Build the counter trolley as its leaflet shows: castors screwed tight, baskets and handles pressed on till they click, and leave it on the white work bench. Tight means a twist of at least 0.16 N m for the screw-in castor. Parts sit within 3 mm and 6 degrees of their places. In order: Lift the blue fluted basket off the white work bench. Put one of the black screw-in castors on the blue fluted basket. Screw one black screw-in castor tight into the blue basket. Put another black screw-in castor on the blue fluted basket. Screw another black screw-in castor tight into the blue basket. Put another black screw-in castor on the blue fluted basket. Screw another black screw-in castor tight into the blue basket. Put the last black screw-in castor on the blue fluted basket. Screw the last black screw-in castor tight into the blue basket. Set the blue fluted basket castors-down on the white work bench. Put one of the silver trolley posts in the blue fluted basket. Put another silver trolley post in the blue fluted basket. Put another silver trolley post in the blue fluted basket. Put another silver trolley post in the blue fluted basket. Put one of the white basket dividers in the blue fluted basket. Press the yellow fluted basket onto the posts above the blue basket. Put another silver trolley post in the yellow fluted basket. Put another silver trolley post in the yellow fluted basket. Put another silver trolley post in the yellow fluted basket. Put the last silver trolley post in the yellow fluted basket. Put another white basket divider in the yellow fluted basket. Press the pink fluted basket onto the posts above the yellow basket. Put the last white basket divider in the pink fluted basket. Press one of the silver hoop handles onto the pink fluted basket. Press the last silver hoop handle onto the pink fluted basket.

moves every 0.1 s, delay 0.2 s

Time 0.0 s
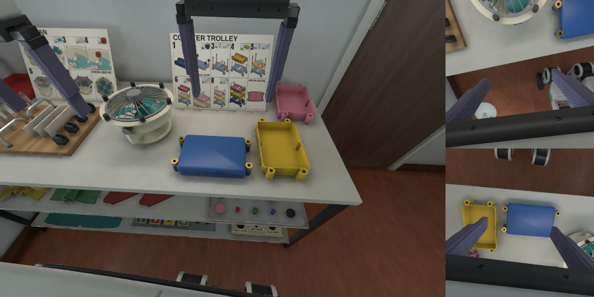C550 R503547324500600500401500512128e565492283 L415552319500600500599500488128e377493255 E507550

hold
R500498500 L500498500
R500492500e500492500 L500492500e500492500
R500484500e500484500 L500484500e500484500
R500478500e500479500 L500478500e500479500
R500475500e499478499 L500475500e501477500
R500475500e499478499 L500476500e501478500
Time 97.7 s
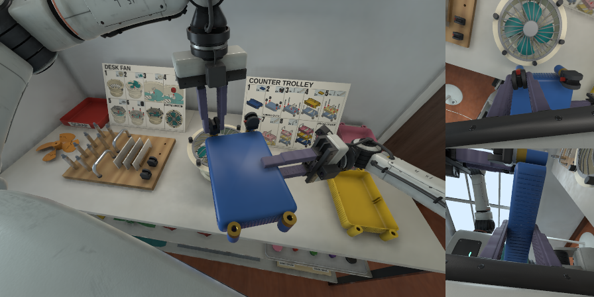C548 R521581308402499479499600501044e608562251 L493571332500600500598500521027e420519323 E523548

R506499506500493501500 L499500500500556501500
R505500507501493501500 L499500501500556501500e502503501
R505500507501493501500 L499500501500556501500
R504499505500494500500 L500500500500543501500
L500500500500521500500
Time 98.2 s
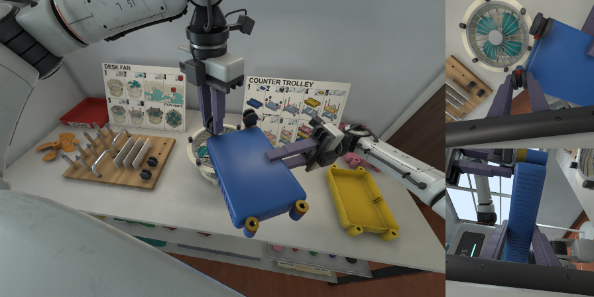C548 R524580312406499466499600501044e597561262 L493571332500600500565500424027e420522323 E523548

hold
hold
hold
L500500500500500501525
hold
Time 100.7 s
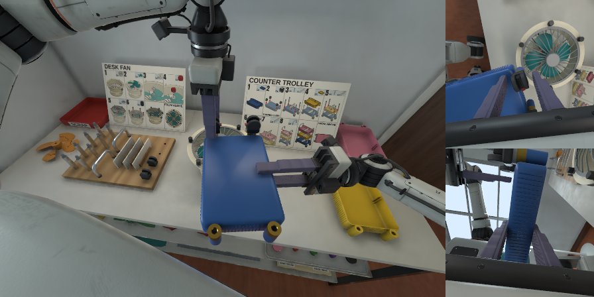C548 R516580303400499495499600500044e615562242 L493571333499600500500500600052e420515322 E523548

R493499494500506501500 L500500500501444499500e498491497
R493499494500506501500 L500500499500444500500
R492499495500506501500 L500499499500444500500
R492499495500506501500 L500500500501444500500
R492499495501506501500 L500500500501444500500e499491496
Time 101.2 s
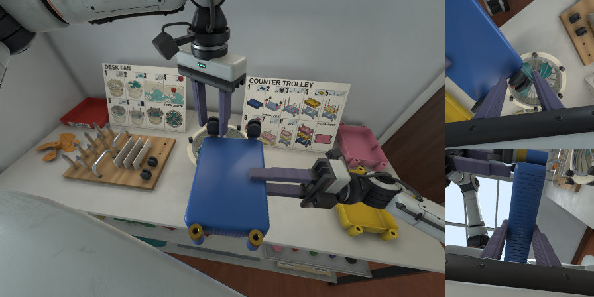C548 R512581300400499509499600500044e619564233 L493571332499600500412500548052e419511320 E523548

R493499495501507501500 L500500500500444500500
R492499496500507501500 L500499500501444500500
R492499496500506501500 L500500500501444500500
R492499496501505501500 L499500500500444500500e499489495
R492499496501506501500 L500500500500444500500
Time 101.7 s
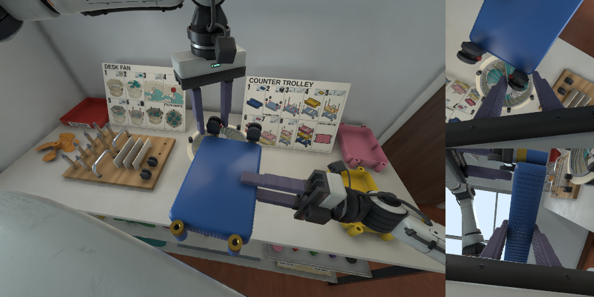C548 R508580298403499522499600500044e621565227 L493571332499600500416500445052e419507319 E523548

R493498497501505501500 L500500500501457500500
L500500500501480500500
L500500500500495500500
hold
R500499499
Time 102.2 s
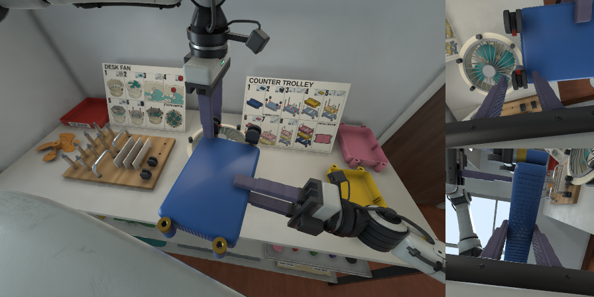C548 R505580297405499530499600501044e621568223 L493571333499600500473500404052e420503317 E523548

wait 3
L499500499
hold
L500500500
hold
L500500500500500500464
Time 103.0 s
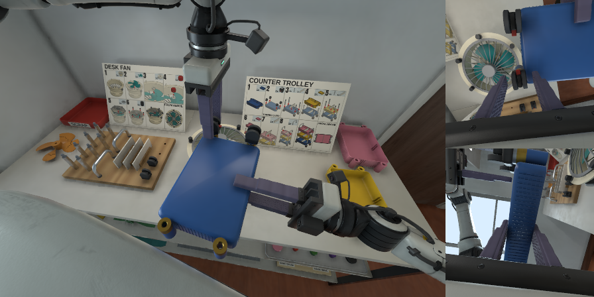C548 R505580297405499530499600501044e621568223 L493571332499600500473500404052e420503317 E523548

hold
hold
hold
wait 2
R500499500 L500500500500504500500
R503499501500497501500 L500500500500524500500
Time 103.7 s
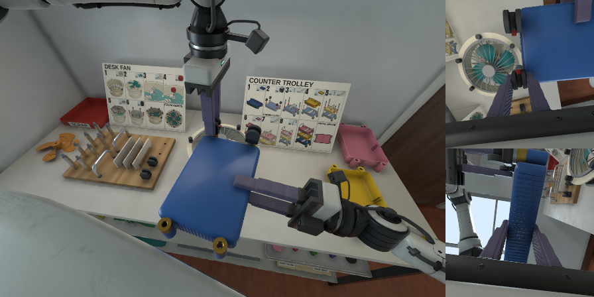C548 R505580297405499530499600501044e621568223 L493571332499600500473500404027e420503317 E523548

R507499502500494501500 L500500500500545500500
R508500504500493501500 L501500500499554500500
R508500504501494500500 L501500500499556500500
R508499504501494500500 L501500500499556500500e499507503
R508499504500494500500 L500500499499556500500
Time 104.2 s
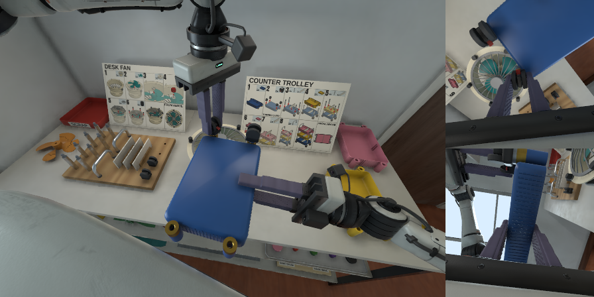C548 R507580297403498522498600501044e621566226 L492571332499600500425500434027e419506318 E523548

R507499505500494500500 L499500500499557500500
R508500505501494501500 L499500500499557501500
R508500505501494501500 L500500500499556501500e502505502
R509499505501495500500 L500500500499556501500
R508499505501495500500 L499500500499556501500
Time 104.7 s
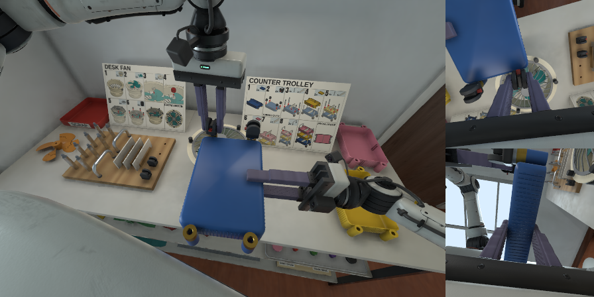C548 R512581300400498509498600501044e619565232 L493572332500600501406500535027e419511320 E523548

R508500505501494500500 L498500500499556501500
R508500505500494500500 L498500500499557502500
R508500505501494500500 L498500501499557502500e502504502
R508500506501494500500 L498500501500556502500
R508500505501494500500 L498500501500556502500
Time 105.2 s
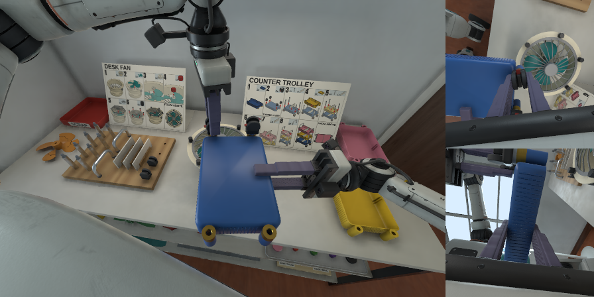C548 R516580303400499496499600500044e616563240 L493571332501600500487500599027e419515321 E523548

R507500505500494500500 L498501501500556502500
R507500505500493500500 L498501501500556502500e502505502
R507500506501493500500 L497500501500556502500
R507500505501493500500 L498500502500556501500
R507500505500493500500 L498500502500556501500e502503501
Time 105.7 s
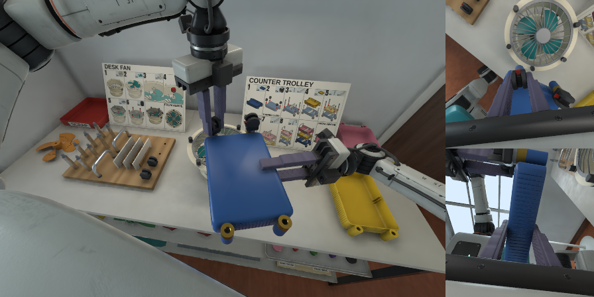C548 R519580306401499483499600500044e610563249 L493572332501600500581500558027e420518322 E523548

R506500505500493501500 L498500501500556501500
R506500506500493501500 L498500501501556501500
R506499506500493500500 L499500501501555501500
R504499505500494500500 L499499501500546501500
R503500503500495501500 L499500501500536501500
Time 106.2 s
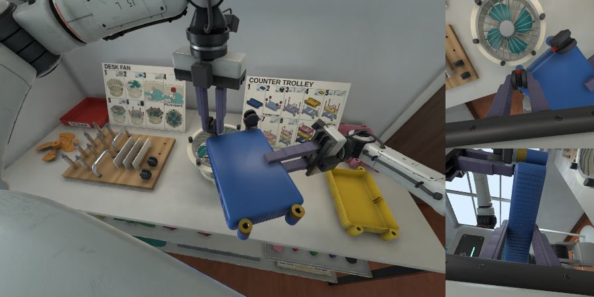C548 R523580310404499471499600500044e601562258 L493572332500600500590500456027e420521323 E523548

R502500502500496501500 L500500501500527500500e500499500
R501499501 L500500500500519500500
R501499500500498500500 L500499500500513500500
R501499500500498501500 L500500499500509500500
R500500500500498501500 L500500500500506500500
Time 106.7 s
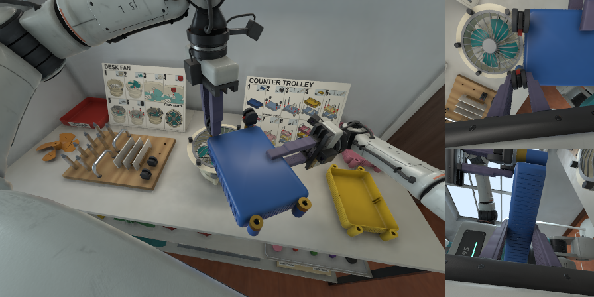C548 R525581312407499464499600500044e594561264 L493572332500600500547500412027e421523324 E523548

R500499500 L500500500500504500500
hold
L500499499
R500499499500498500500
hold
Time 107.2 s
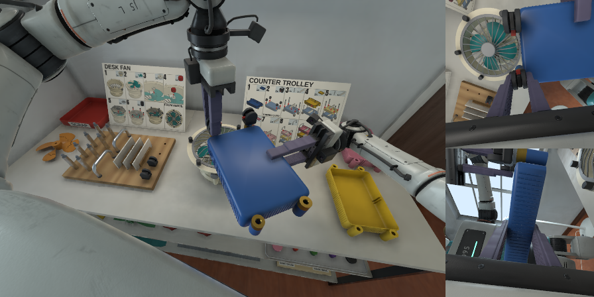C548 R525581313407499463499600501044e592561266 L493572333500600500539500408027e421523324 E523548

hold
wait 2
L500500500500500500500
L500500500500498500500
L500500500500497500500
hold
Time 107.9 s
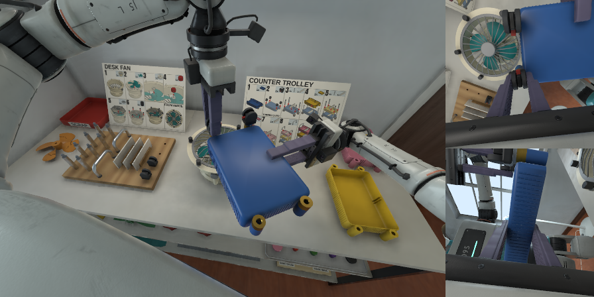C548 R525580313407499462499600501044e591561266 L493572332500600500540500408027e421523324 E523548

hold
L500499501500499500525
hold
hold
hold
hold
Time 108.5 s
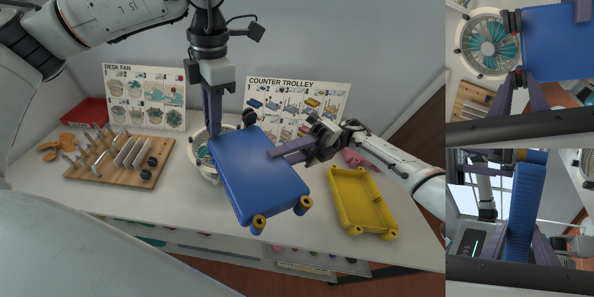C548 R525580313408499462499600500044e591561266 L493572332500600500541500409031e421523324 E523548

hold
L500499499
L500493499
L500484500
L498471501500498500500e502480496
L494466502501494500500e498474493
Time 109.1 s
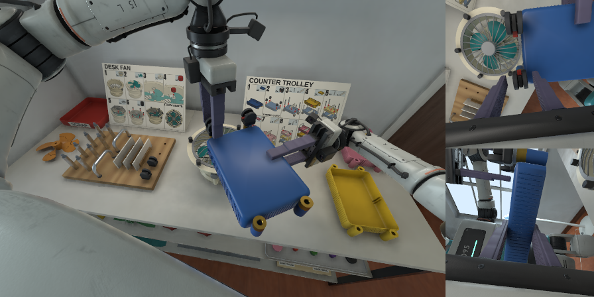C548 R525581312408500461499600501044e591560266 L493570332500600500541500409052e421522324 E523548

L480487507501483500500e483489492
R499499500500501502500 L466514513500472500500e468507491
R498499503499505501500 L461530515500466500500
R498499506499510501500 L464533514500464500500
R498499510500519501500e536501472 L468533512500463500500
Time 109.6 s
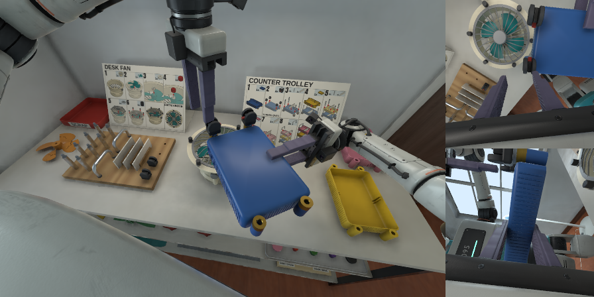C548 R525580313408499462499600501044e591561266 L484563336500600500563500422052e414517320 E523548

R496499515500526501500 L469533512500463500500
R497499517500530501500 L470532511500464500500
R498499517500532502500 L471531510500464500500
R500499516500531502500 L471531511501463500500
R500498515500528501500 L472531511501463500500
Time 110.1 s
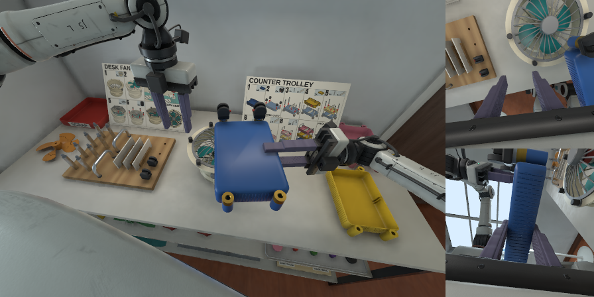C548 R523581319400499501499600500044e610562249 L466582343500600500598500481052e398526314 E523548

R500498511500521501500 L472531511500464500500
R501499507500512501500 L472531511500464500500
R501499503501505500500 L471532511501463501500
R500499501 L470533511501463501500
L469535511501463500500
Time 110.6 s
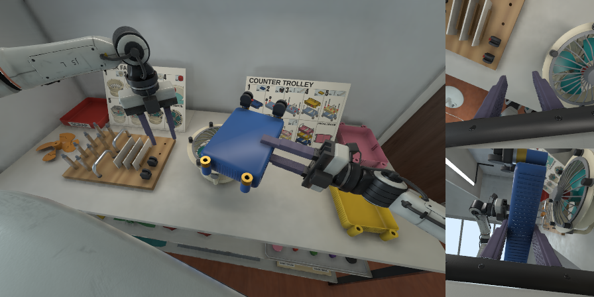C548 R523580327411499546499600500044e618567231 L450599349500600499587500550052e388533306 E523548

L469535512501464500500
R499499499501500501500 L469535512500467500500
L471532511500471500500
R500499500 L478524508501480500500
L487515505501488500500
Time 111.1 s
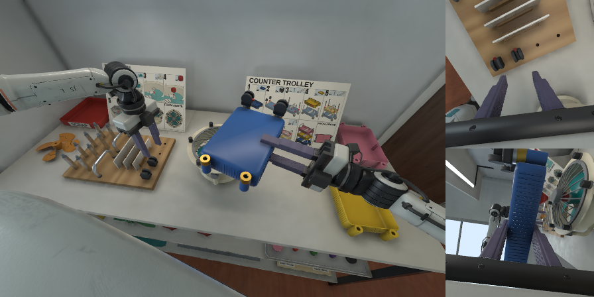C548 R523580327412499547499600500044e618567231 L433618355500600499535501594052e383538301 E523548

L494506502
L498501501
hold
hold
L501507500500500500494
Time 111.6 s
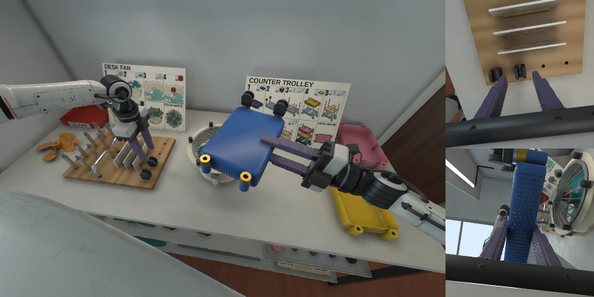C548 R523580327412499547499600500044e618567231 L426626358500600500514500599052e382539300 E523548

L501515500
L501525500e505501506
L501531501501500500500e506504506
L500526501
L500518499
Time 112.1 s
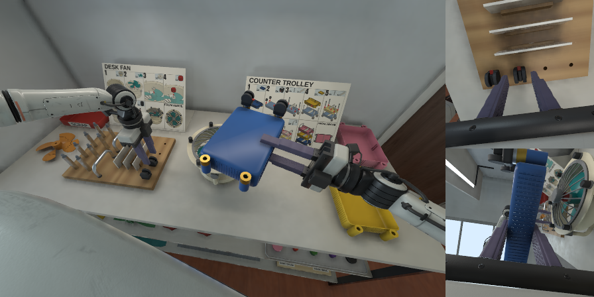C548 R523580327412499547499600500044e618567231 L426634358500600500514500599046e384540302 E523548

L500508500
L500502500
hold
hold
L500500500500500500470
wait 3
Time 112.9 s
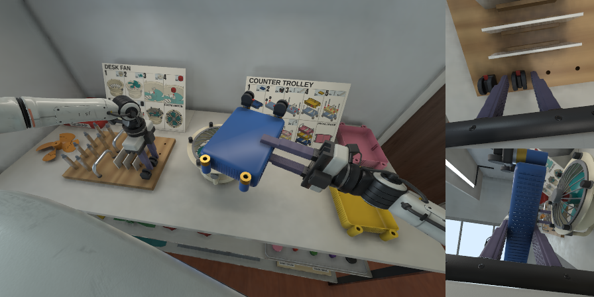C548 R523581327412499547499600500044e618567231 L427641358500600500514500599046e385543303 E523548

hold
hold
L500496500
L500489500
L501477499500495500500
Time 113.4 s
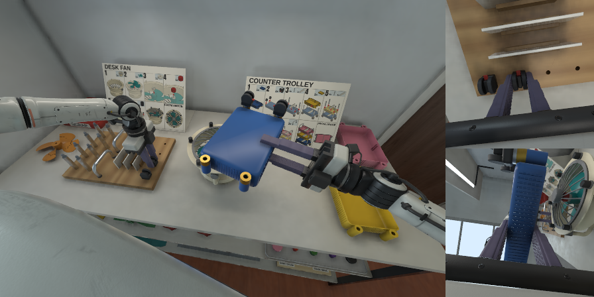C548 R523581327412499547499600500044e618567231 L427641358500600500514500599027e385543303 E523548

L503463498500488500500
L505454496500483500500
L509451493500480500500
L515452489499477500500
L519453486499475500500
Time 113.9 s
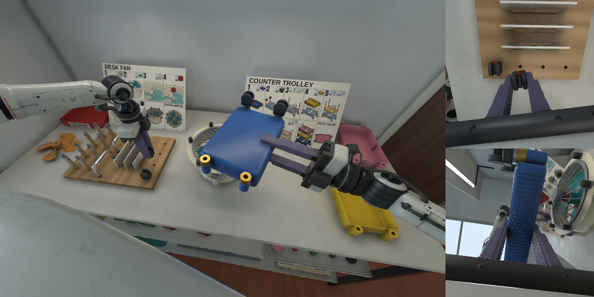C548 R523581327412499547499600501044e618567231 L428623357500600501494499600027e382539300 E523548

L522455485500475500500
L524458483500474500500
L527462481499474500500e508489508
L529465480499474500500
L529467480499473500500
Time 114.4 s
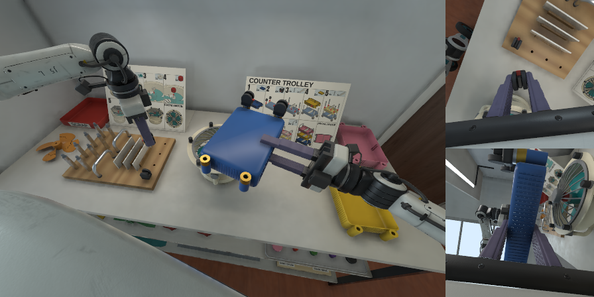C548 R523581327412499547499600500044e618567231 L440598349500600501449499586027e382535300 E523548

L529469479500473499500
L531471479500473499500
L532473478500473500500
L532474478499474500500e521482515
L533475478499474500500e523481515
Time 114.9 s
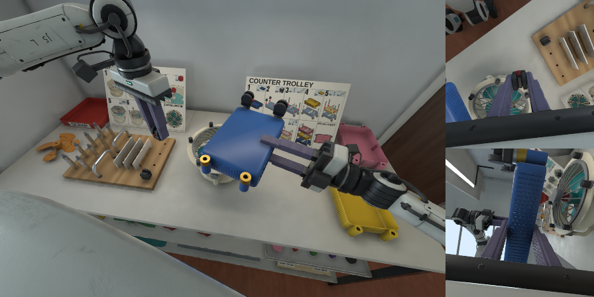C548 R523581327412499547499600501044e618567231 L457581337500600501413499550027e388529306 E523548

L533475477500473500500
L534476476500473499500
L535477475500473499500
L536477475500473500500
L538477474500474500500
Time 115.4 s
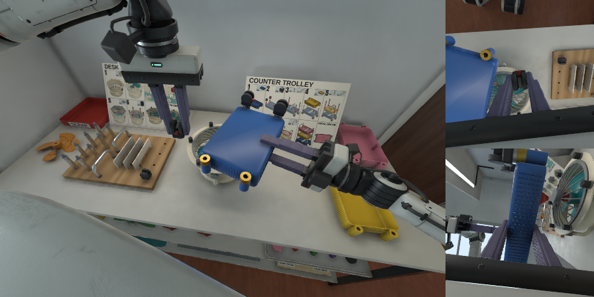C548 R523580327412499547499600501044e618567231 L475567324500600501400500501027e402519315 E523548

L539478473500474499500e536472504
L539479473500474499500
L540480472500475499500
L540484472500477499500
L539491473500480499500
